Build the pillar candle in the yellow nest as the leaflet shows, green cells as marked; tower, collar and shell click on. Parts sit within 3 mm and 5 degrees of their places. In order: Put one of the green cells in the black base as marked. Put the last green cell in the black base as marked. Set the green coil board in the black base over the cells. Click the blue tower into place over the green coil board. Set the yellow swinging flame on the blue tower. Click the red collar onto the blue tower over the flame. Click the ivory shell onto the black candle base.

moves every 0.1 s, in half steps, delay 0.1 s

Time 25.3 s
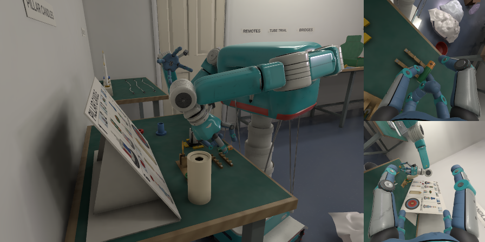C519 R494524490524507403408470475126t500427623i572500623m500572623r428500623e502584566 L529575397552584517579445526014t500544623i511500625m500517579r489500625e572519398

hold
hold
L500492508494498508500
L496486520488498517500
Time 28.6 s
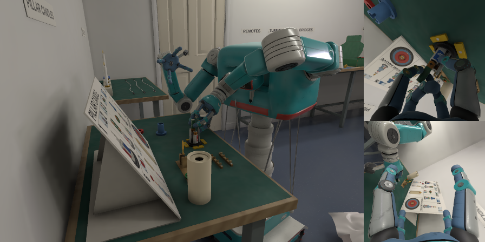C519 R494524490524507403408470475126t500427623i572500623m500572623r428500623e502584566 L510570439431557454547582532014t500544623i511500625m500517579r489500625e568507403

L501504501
hold
hold
L501500501i496500497r504500497
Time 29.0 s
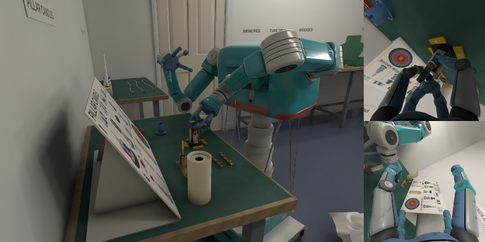C519 R494524490524507403408470475126t500427623i572500623m500572623r428500623e502584566 L510571439431557454547582532014t500544623i511500625m500517579r489500625e568508404

L501502501i494500496r507500496
Li491500494r509500494
L500500500i488500493r512500492
Li486500492r514500491
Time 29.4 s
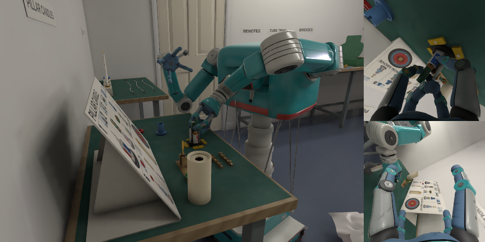C519 R494524490524507403408470475126t500427623i572500623m500572623r428500623e502584566 L510572439431557454547582532014t500544623i512500624m500517579r489500624e568508404

Li484500492r516500491
L503498500
hold
hold
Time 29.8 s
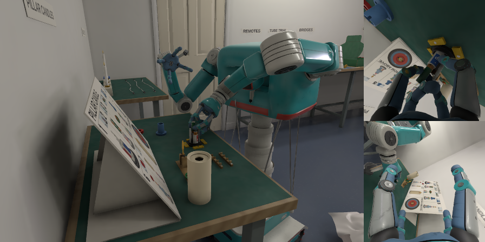C519 R494524490524507403408470475126t500427623i572500623m500572623r428500623e502584566 L510572439431557454547582532014t500544623i511500624m500517579r490500623e568508404

hold
Li508500500r488500499
Li512500499
hold
